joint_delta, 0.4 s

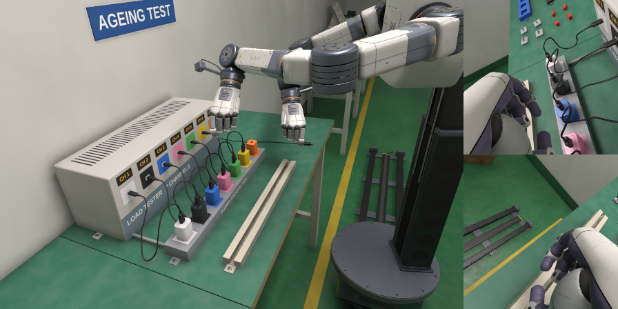R joints 67 11 -90 93 80 -52 -16, 406 145 107, -6 -1 -100, -9 100 -1, 10, tips 18 29 107, 18 65 108, 6 43 74, -10 40 66, -21 39 59. L joints 84 36 -88 80 52 -105 127, 646 304 217, 12 -1 -99, -9 -100 0, 10, tips 17 -29 107, 18 -65 108, 6 -44 74, -10 -40 66, -21 -39 60. Torso joints 759. Base. Camera 464 1112 608, 16 -86 -49, -99 -14 -7

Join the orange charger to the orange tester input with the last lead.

R490499510483546488469500t500500500i500500500m500500500r500500500l500500500 L500500500500500500500501t500501500i500500500m500500500r500500500l501500499 B500500500
